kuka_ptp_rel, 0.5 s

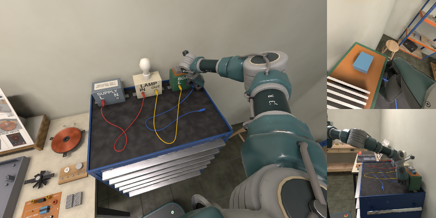R joints 86 50 -113 65 -112 70 -46, 621 -453 990, 27 13 -95, -22 -96 -19, 0, tips 15 36 105, 20 57 108, 7 45 63, -10 43 56, -22 42 51. Torso joints 852. Base. Head -25 52. Camera 118 -37 1567, 56 -26 -78, -42 -91 0

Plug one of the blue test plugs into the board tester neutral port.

PTP_REL {A1 2.06, A2 3.35, A3 -0.21, A4 5.70, A5 -1.24, A6 1.93, A7 1.71}
GRIP(8.3)
SET_thumb({thumb_x -1.2, thumb_y -13.3, thumb_z 4.2})
SET_index({index_x -2.2, index_y 14.6, index_z 3.5})
SET_middle({middle_x 0.0, middle_y -0.5, middle_z 2.5})
SET_ring({ring_x 0.1, ring_y -0.1, ring_z 1.7})
SET_little({little_x 0.8, little_y -1.2, little_z 0.7})
SET_base({forward 0.5, left -0.2, turn_left 0.10})
